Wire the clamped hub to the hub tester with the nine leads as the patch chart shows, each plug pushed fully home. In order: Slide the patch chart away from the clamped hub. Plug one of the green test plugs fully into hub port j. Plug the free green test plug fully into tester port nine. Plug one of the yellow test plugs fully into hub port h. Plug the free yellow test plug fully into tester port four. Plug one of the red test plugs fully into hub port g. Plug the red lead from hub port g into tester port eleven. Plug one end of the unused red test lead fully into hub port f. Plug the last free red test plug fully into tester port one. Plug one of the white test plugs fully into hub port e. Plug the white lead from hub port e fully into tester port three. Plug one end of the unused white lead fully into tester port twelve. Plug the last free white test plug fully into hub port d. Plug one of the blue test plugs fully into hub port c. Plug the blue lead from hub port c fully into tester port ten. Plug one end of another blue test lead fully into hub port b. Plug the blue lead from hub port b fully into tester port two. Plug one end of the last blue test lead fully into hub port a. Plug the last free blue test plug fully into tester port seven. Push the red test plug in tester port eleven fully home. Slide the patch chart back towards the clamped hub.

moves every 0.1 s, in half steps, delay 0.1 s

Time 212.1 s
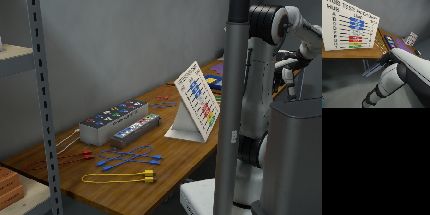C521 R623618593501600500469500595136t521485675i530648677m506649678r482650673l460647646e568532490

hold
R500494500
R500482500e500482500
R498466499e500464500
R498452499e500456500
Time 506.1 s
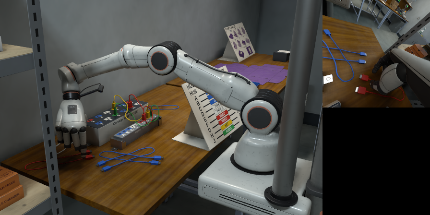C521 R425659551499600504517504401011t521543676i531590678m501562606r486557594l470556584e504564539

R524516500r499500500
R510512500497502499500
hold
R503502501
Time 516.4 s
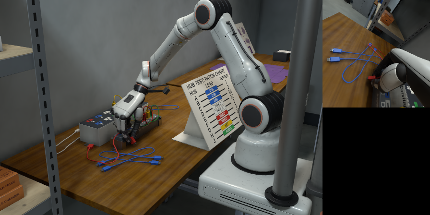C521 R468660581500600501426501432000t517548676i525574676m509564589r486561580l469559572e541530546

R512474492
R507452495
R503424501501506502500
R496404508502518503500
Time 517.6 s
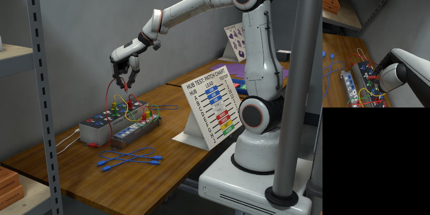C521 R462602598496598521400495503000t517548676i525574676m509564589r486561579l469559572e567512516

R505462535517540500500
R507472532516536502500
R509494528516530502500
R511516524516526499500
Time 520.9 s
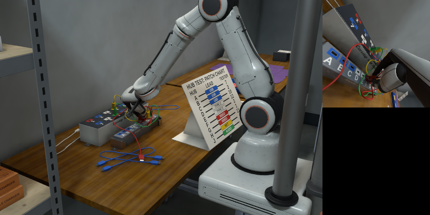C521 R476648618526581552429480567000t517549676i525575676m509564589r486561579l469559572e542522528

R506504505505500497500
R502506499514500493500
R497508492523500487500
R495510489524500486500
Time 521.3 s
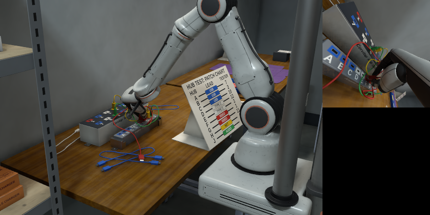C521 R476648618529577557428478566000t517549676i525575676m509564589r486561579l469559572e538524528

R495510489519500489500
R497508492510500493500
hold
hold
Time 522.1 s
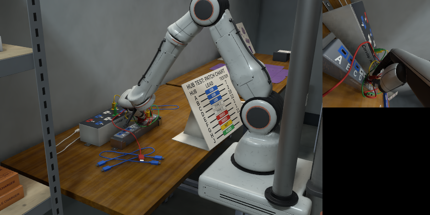C521 R475649617530576557429478566000t515550676i525576677m509564589r486561579l469559572e539523528

R507500507461502524500
R509500506460502523500
R508498509461502524500
R507498507465502524500
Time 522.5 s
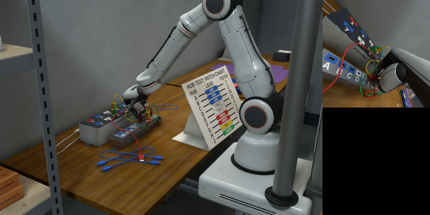C521 R475650617517593533433487573000t516550676i525576677m509564589r486561579l469559572e548520529

R505500504474500518500
R503500501482500512500
R503500501484500508500
R501500502487500509500
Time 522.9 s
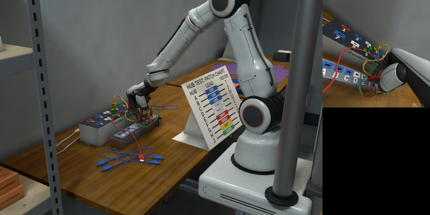C521 R476650618506599515434492575000t516551676i524577677m509564589r486561579l469559572e552519532

hold
hold
hold
R498500494t507518494i502483493
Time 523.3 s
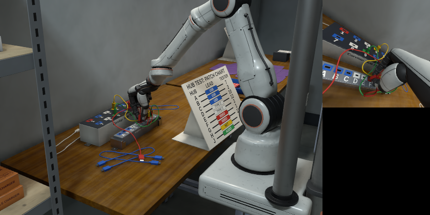C521 R476650618503599511434493575000t516551676i524577677m509564589r486561579l469559572e552519532

R498500489t507520494i502481493
R498502489t507520493
R499506491i503480492
R502510492501500502500t508521494i504479492
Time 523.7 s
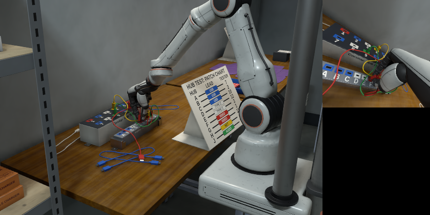C521 R475650617502599511434493575000t515552675i523577678m509564589r486561579l469559572e552519532

R503512493
hold
hold
hold
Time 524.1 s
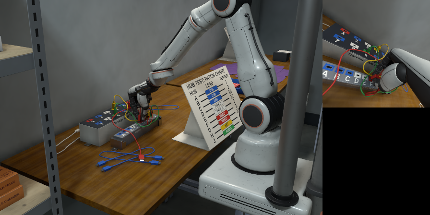C521 R476650617501599512435492575000t515553675i524578678m509564589r486561579l469559572e552519532

R499512488509500492500
R499512484520500486500
R497512485519502489500i503477491
R499512491510506493500
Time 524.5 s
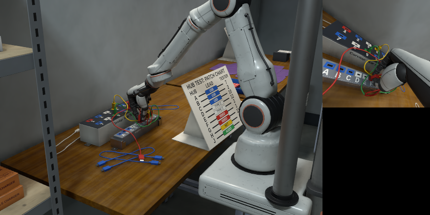C521 R475650616507597521434489575000t515554675i524578678m509564589r486561579l469559572e550519530

R501512494503510498500
R502512496500514500500
R502512496499506498500
R502512496499486498500
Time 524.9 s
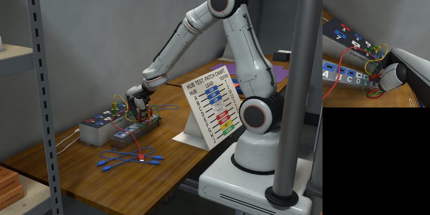C521 R475650616510597523440487579000t514554675i525578678m509564589r486561579l469559572e549519529

R504512495499476498500
R504510495499476498500
R502512496499490498500
R502512496498510501500
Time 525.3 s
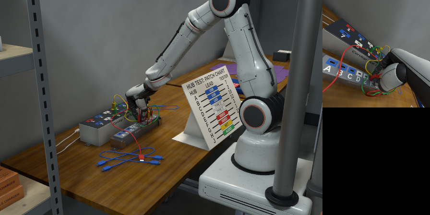C521 R475650616507597525430487570000t515554675i525578679m509564589r486561579l469559572e551519530

R501512497498516501500
R502512496
R502512496499502498500
hold
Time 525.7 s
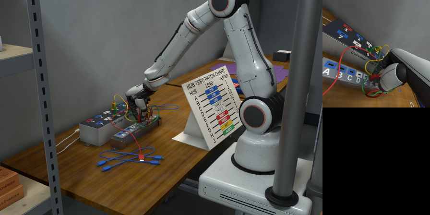C521 R475650616508597524435487575000t515554675i525578679m509564589r486561579l469559572e550519529

hold
hold
R505512497499498498500t509522492i503474489
R507512495499496498500t509523492i503473489
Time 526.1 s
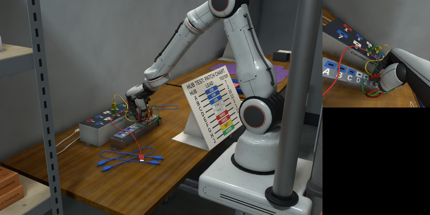C521 R476651616509597524435487575000t515555675i530577679m509564589r486561579l469559572e550519530

hold
R502512496i487479490
hold
R506512501i491476489
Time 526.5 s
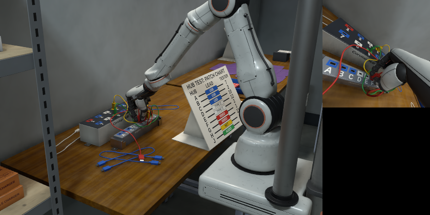C521 R475651614508597524434487574000t509557673i526577679m509565589r486561579l469559572e550519529

R509510506502500499500i502473488
hold
hold
hold
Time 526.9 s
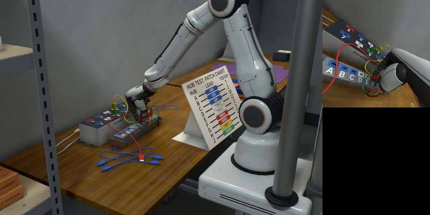C521 R475651615508597524434487574000t509554674i523576678m509564589r486561579l469559572e550519529

Rt515524493i505473489
R508510502t515525492
R507510500
Ri505472488
R507510500
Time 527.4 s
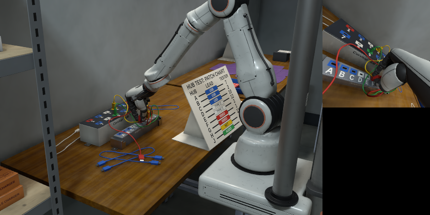C521 R475651615508597524434487574000t509554674i523576678m509564589r486561579l469559572e550519529

R507510500
hold
hold
R504510499
hold
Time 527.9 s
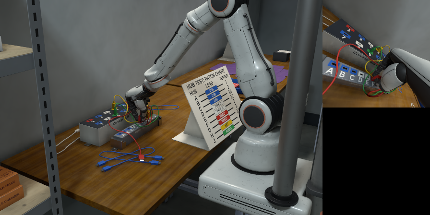C521 R475651614508597524434487574000t508554674i523576678m509564589r486561579l469559572e550519529

R503512498
R502514496
R503516498
R503518498
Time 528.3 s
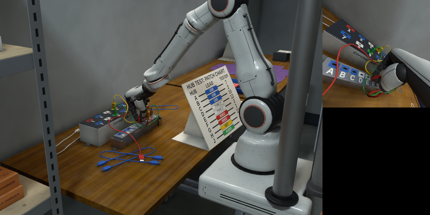C521 R474651614508597525434486574000t508554674i523576678m509564589r486561579l469559572e549519529

hold
hold
R502518499499504498500t516530490i506468485
R502518499497508499500t517535486i508463481
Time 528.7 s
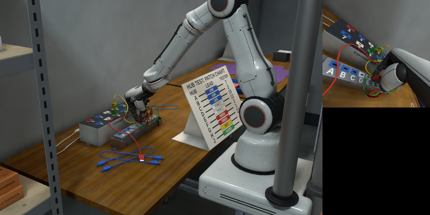C521 R474651614508597525435486575000t508554674i523576678m509564589r486561579l469559572e549519529

R502520499497508499500t517536486i508462481
R502522499499506498500i507461480
R503524498499498498500
R505524497499490498500
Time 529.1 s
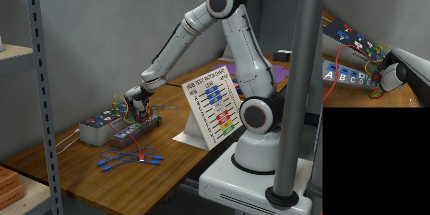C521 R474652614509597524439486578000t507555674i524575678m509564589r486561579l469559572e548520530

R505526497
R503528498497498499500
hold
hold
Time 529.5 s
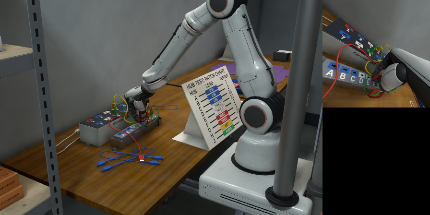C521 R474652614508596525437486577000t508556674i524576678m509565589r486561579l469559572e548520530

R503520498t516530489i505467484
R503514498t516525492i504472487
R503508498t515521494i503475490
R503504498t515519495i503477491
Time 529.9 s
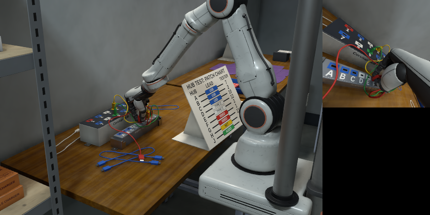C521 R474651614509597525437486577000t509555674i525576679m509565589r486561579l469559572e549519529

R501504497t514517496i501479492
Ri499479492
Rt512516496i499480492
R501504497
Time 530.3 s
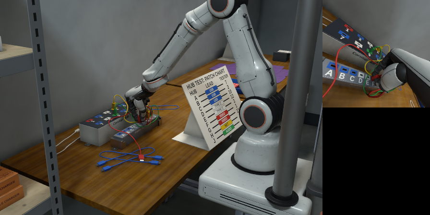C521 R474651614509597524437487576000t510554675i525577679m509564589r486561579l469559572e549519529

Rt513516496i502481493
hold
Rt514519495i504479492
R502506499500504500500t514521494i504477491
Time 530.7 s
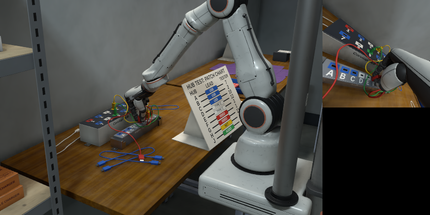C521 R474651614509597524436487576000t509554675i524576679m509564589r486561579l469559572e549519529

R502510499499506498500i504476491
R502512499499506498500
R502516499500506500500t513521494
R499520496500506500500
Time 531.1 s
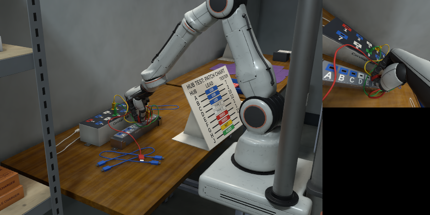C521 R474651615510597524441486579000t511554675i528575679m509564589r486561579l469559572e548520529

R499520496499504498500
hold
R501520497
hold
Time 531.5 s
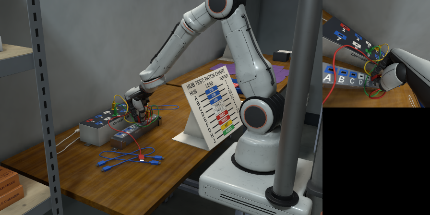C521 R474651615510597524443486581000t511554675i529575679m509564589r486561579l469559572e547520529

hold
R501514497t512519495i499479492
R502510496t512517495i498481492
R503506498t511516496i498482493
R504504499i500482493
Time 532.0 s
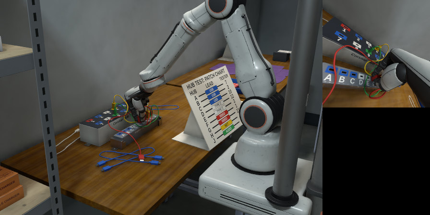C521 R474651614510597523442487580000t509554675i524576679m509564589r486561579l469559572e548520529

Rt513516497i502482494
Rt513515497i502483494
hold
Rt514518496
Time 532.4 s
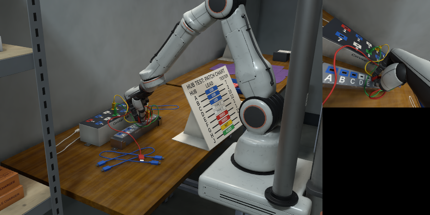C521 R474651614510597523442487580000t509551676i523574678m509564589r486561579l469559572e548520529

hold
Rt513513497i501491497m500499504r500499502l501499502
R507504500t513503499i499507501m500497510r500499506l501498507
R507502500t513496500i499512500m499500511r500495510l501497511
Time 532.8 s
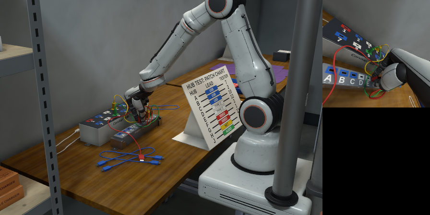C521 R474651614510597523442487580000t511550676i523574678m509563593r486560582l469558575e548520529

Rt511496500i498515500m499498511r500497511
Rt510496501i498514498m500500510r500499507l500499506
R502504499t508496501i499511498m500500506r500500503
Rt507496501i499509499m500500504r500500502
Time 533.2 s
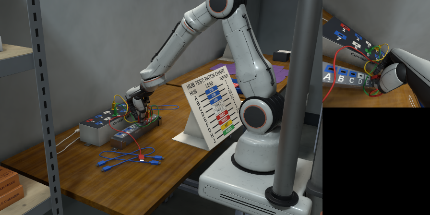C521 R475651615511597523442487580006t519548676i522588677m509563607r486557593l469556584e548520529

R501504497t507496501i499506500r500500501l501500500
Rt506495502i499504501m500499500
R502504499i499502501m500499499
Ri500501501m500499498
Rt505495501i500500501m500499498
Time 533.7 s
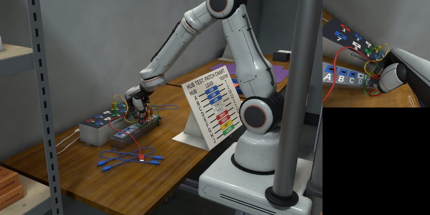C521 R475650614511597523442487580007t522548676i522590677m509562608r486557593l470556584e548519529

Rt505494501i500499501m500499497
Rm500499497
Rt504494502i500499501
Ri500499501
R502500499
R502494499i499499500
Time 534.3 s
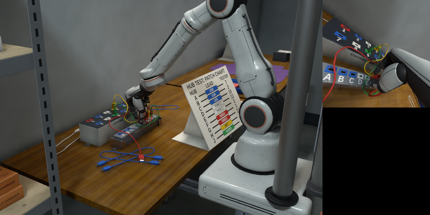C521 R475650614511597523442488580007t523546677i522588679m509562605r486557593l470556584e548519529

R502488499t502495501i499499500
R504482502
R504484502t497502499i500499499
Rt496504499
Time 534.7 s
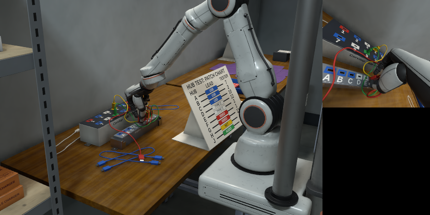C521 R475648615511597523442487580011t525542678i522587679m509561605r486557594l470556584e550519528

Rt497504499
hold
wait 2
Re503504498
Re507510495
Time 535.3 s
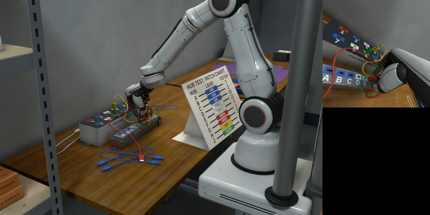C521 R475648615511597523442487580007t522546677i522586678m509562605r486557594l470556584e550519527

R503496501e509514492
Re510516490
Re512520489
Re515526487
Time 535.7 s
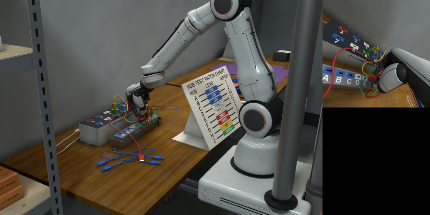C521 R475647615511597523442487580007t522546677i522586678m509562605r486557594l470556584e553522525

Re517528486
Re517530486
Re517532486
Re517534486
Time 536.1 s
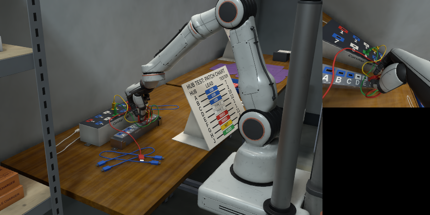C521 R475647615510597523442487580007t522546677i522586678m509562605r486557594l470556584e556529522

R502498499e517534486
Re515534487
Re514534488
Re514534488
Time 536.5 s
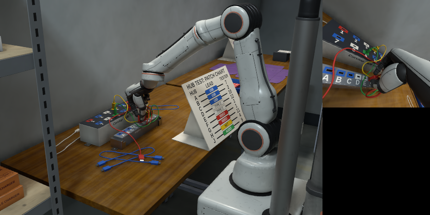C521 R475647615510597523442487580007t522546677i522586678m509562605r486557594l470556584e560536519

R502500499e514536488
Re512536489
Re510534490
R500498500e509528492
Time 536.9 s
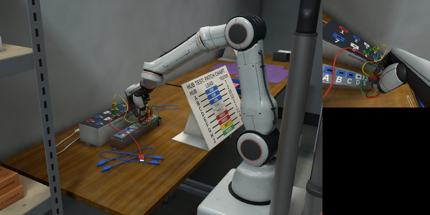C521 R475647615511597523442487580007t522546677i522586678m509562605r486557594l470556584e563544517

Re507522495
R502500499
Re502510499
hold
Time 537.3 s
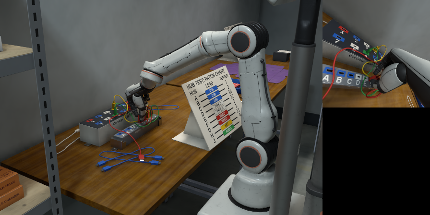C521 R475647615511597523442487580007t522546677i522586678m509562605r486557594l470556584e564547516

hold
hold
hold
R502502503492492498500
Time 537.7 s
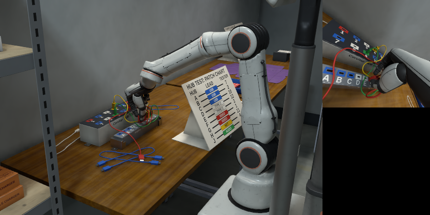C521 R475647615511597523442487580007t522546677i522586678m509562605r486557594l470556584e564547516

R504504509484482498500
R503502512484478501500
R502500513484478501500
R502500513484476501500
